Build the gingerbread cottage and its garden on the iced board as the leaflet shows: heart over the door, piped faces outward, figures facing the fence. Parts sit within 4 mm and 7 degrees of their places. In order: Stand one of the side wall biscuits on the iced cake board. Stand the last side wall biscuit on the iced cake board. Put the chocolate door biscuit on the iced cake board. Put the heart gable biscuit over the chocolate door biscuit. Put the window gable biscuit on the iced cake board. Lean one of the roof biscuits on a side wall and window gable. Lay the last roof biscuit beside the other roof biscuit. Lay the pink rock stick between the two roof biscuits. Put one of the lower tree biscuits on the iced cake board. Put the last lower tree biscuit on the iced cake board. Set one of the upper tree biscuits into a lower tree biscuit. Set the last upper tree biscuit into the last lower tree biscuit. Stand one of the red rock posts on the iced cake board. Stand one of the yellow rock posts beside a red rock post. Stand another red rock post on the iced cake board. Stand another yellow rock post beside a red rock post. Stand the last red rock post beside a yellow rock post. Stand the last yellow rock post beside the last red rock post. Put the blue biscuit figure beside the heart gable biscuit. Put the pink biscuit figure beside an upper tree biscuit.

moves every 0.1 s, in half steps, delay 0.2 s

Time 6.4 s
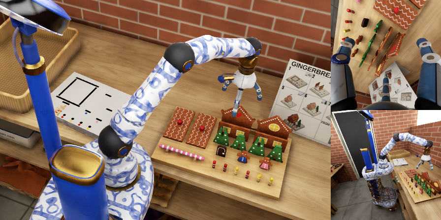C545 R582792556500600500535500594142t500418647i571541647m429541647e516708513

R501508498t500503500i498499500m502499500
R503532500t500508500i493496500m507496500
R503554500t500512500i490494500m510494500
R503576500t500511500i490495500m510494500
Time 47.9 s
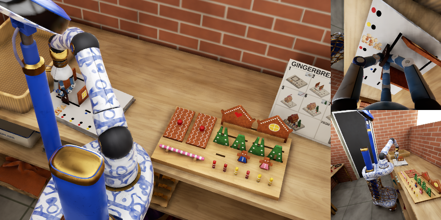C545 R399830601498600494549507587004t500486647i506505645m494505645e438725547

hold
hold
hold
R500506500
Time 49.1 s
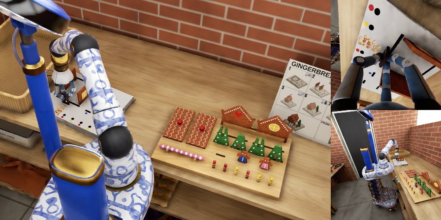C545 R399835601498600494549507587006t500485647i506506646m493506645e438728548

Rt500495499i507504500m494503500
Rt500495500i509504501m492504502
Rt500497500i508503501m492503502
Rt500500501
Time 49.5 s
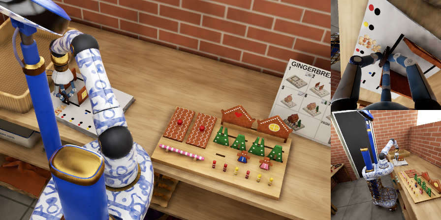C545 R399835601498600494549507587014t500480646i511508645m490508644e438728548

R500498500t500501500
R500490500i502500500
R500480500
R500470500
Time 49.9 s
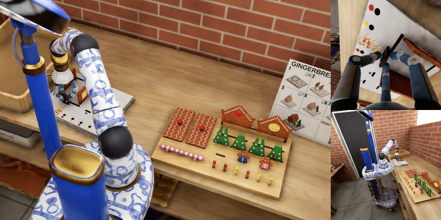C545 R399834601498600494549507587024t500479647i517510646m483510646e438728548

R503462500t500497500i502502500m497502500
R510450498
R522442495t500498500
R550442492
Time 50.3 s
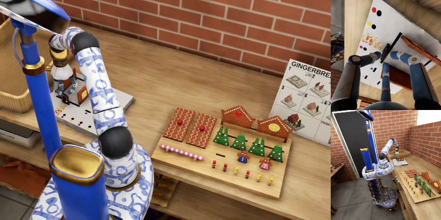C545 R399827601498600494549507587027t500478646i518511646m482510646e439724546

R580446487
R598458484500498500500
R602470482
R605478482498498499500
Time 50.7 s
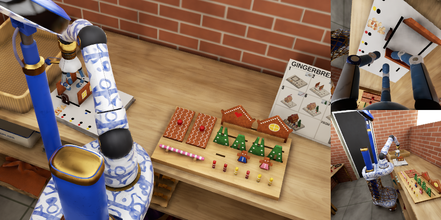C545 R412815599497600494549506587030t500477646i519512646m480512646e446714541

R608482482500496500500
R608486482501496498500
R609488483
R609488483500496497500
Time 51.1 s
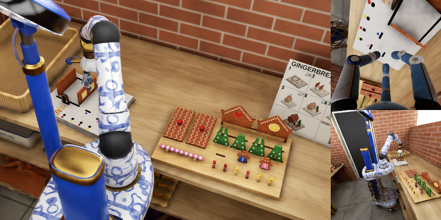C545 R435811595497600495547505588030t500477646i519512646m480512646e458704534

R606488483
R605490482500498500500
R606490483500496500500
R608490482501496498500
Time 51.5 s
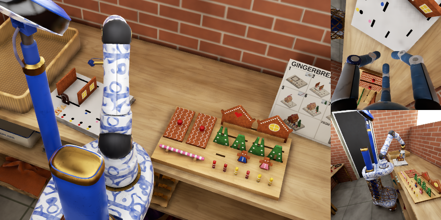C545 R459808591498600496545504589030t500477646i519512646m480512646e468699528

R608488482
R606490483501498498500
R606490483501496498500
R606490483
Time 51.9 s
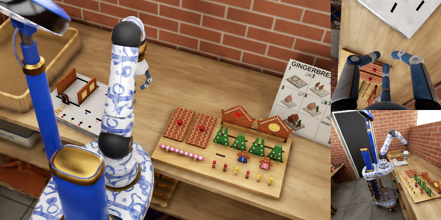C545 R483806587499600497543503590030t500477646i519512646m480512646e476696523

R608488482500498500500
R606490483501496498500
R606490483501496498500
R606490483
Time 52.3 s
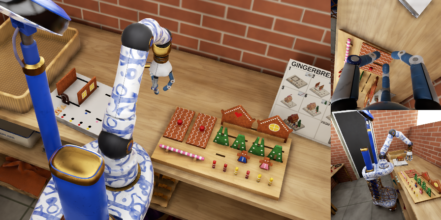C545 R506804583499600498541502591030t500477646i519512646m480512646e484696520

R609490483501498498500
R608490482503496500500
R606488483
R608490482501498498500
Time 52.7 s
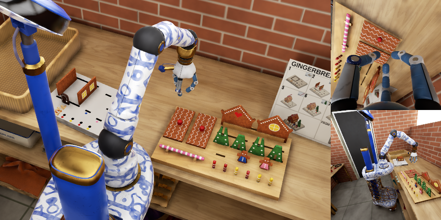C545 R530802579499600499539501592030t500477646i519512646m480512646e493698519

R609490483501496498500
R608492482
R608494482503498497500
R608498485504498498500
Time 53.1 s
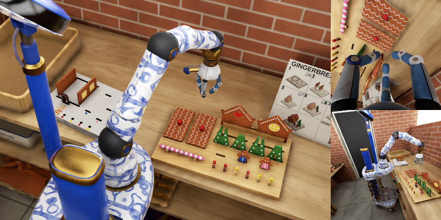C545 R553799575499600500536501593030t500477646i519512646m480512646e503703519

R606502483
R598512484501498498500
R584522486
R556530491
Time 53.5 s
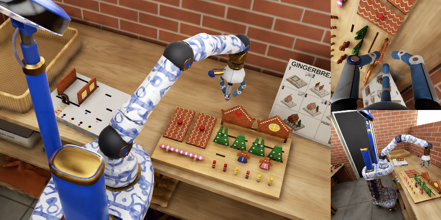C545 R577799571499600501535500594030t500477646i519512646m480512646e516712520

R529532496
R511522499
hold
hold
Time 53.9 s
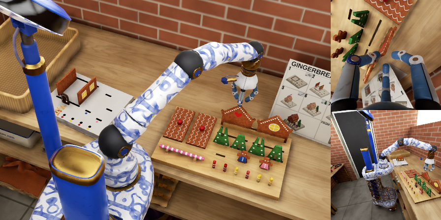C545 R587805569499600501534499594030t500477646i519512646m480512646e524721521

hold
hold
R500510500
R500520500500500497500
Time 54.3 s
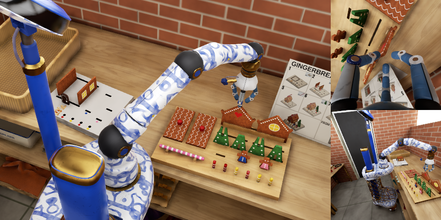C545 R587806569500600501534499594030t500477646i519512646m480512646e524722522

R500528500
R500532500
R500534500
R500532500
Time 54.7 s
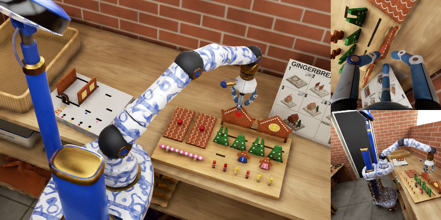C545 R587811569501600501534499594030t500477646i519512646m480512646e525722522

R500524500
R501516498
R498508499
R498502499
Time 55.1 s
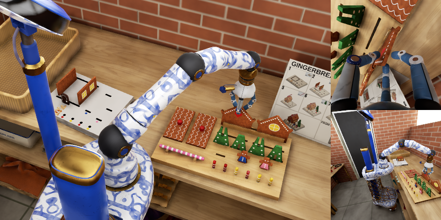C545 R587817569501600501534499594030t500477646i519512646m480512646e526725523

R500500500
Rt500503500i499499500m502499500
Rt500505500i497498500m503498500
Rm503498500
Rt500505500i497498500m504498500
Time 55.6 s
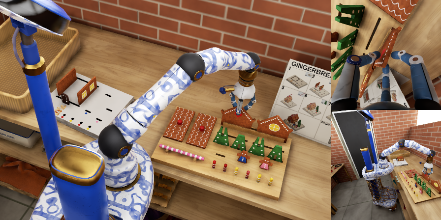C545 R587818569501600501534499594029t500477646i519512646m480512646e526725523

Rt500505500i497498500m504498500
Rt500505500i497498500m504498500
Rt500505500i497498500m504498500
Rt500505500i496498500m504498500
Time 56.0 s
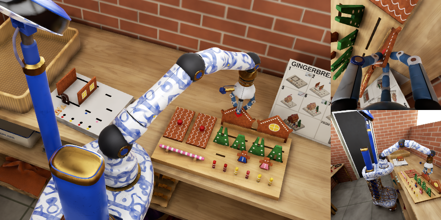C545 R587818569501600501534499594019t500484647i516510646m484509646e526725523

Rt500499500i496498500m504497500
Ri496497500m499500500
Ri496496500
Ri496497500
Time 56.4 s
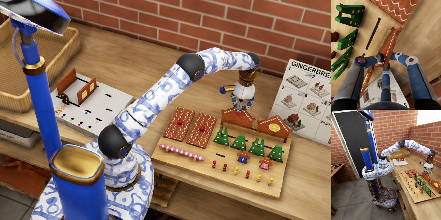C545 R587817569501600501534499594013t500487647i513509647m488508647e526725523

Ri495497500m499500500
Ri494496499
Ri494496499
Rt500505498i495496496m505497498
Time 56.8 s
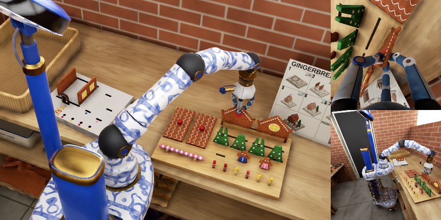C545 R587818569501600501534499594013t500484647i509506648m487508647e526725523

Rt500510496i491493493m510494495
Rt500513494i487491490m514492492
R500498500i489491491m510494494
R500490500t500512494i489490492
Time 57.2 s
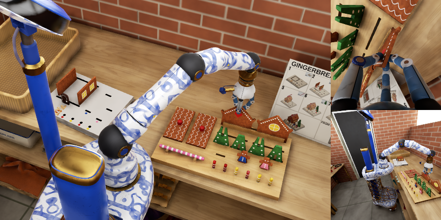C545 R587818569501600501534499594007t500485647i505505646m490506645e526725523

R500482500
R500474500m509494494
R500464500
R498452499
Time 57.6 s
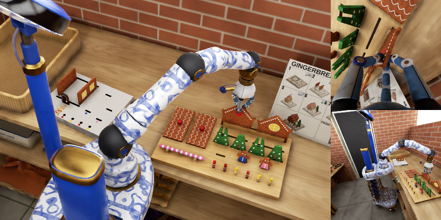C545 R588816569501600501534499594004t500486647i504505646m492506644e526725523

R492442501
R468436508
R439436512
R413448515499502502500
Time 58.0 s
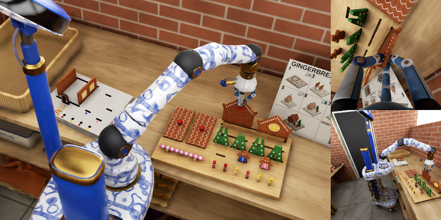C545 R587806569501600501534499594004t500486647i504505646m492505644e523720521

R401462517e443444487
R391474520497502500500e443448487
R390482521497502500500e442456492
R390486519497502503500
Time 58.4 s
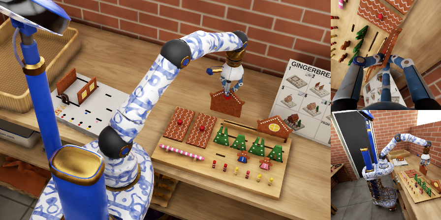C545 R570795572501600501535499594004t500486647i504505646m492505644e512708519

R391490520497502503500
R391492520499504502500
R390492519
R390492519499502502500
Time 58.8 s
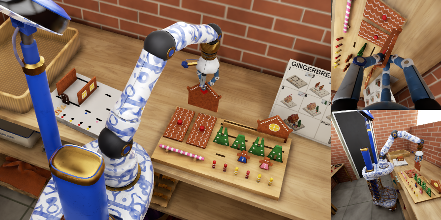C545 R546792577501600500537500593004t500486647i504505646m492505644e499699517

R394492520497502503500
R393492521497504503500
R390492521i490490493m509494495
R391492520499502502500
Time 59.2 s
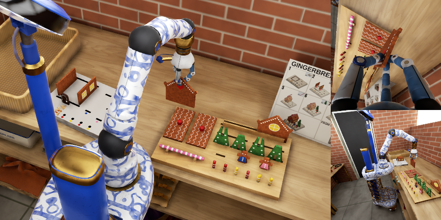C545 R522791581501600499539500592004t500486647i504505646m492505644e489694515

R391492520499502502500
R391494520499502502500
R392492518499504502500
R392492518
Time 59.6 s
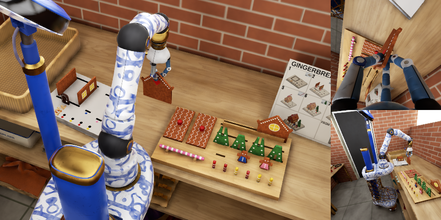C545 R498789586500600498541501591004t500486647i504505646m492505644e481692515

R391492520500502500500
R391492520500502500500
R390492521499502502500
R393494521499504502500
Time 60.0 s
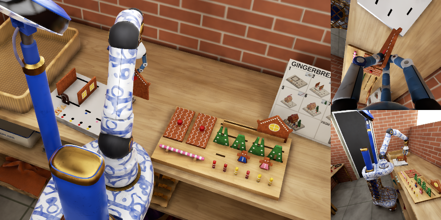C545 R474788591500600498543502590004t500486647i504505646m492505644e474693517

R393492521
R392492518500502503500
R391492520500502503500
R393496521499504502500
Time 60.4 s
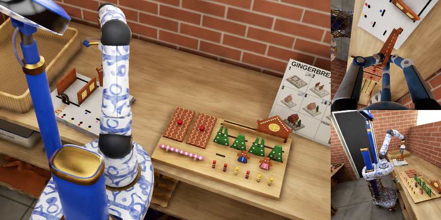C545 R451786595500600497545503589004t500486647i504505646m492505644e467695523

R390498521
R391500520
R394504520502502501500
R401514517
